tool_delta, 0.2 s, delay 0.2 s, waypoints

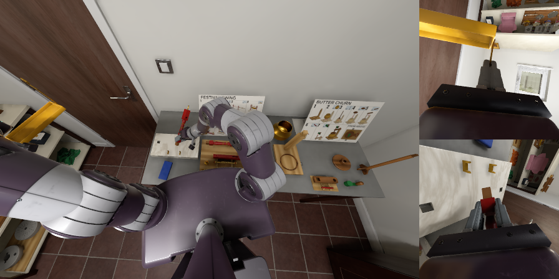R -194 793 408, -71 70 5, -69 -67 -27, 27. L -691 387 217, -77 55 33, -39 0 -92, 3. Base. Camera 922, 0 89 46, 100 0 0

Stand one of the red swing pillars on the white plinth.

R481535537498497449473 L500499499501500501497 B501499501
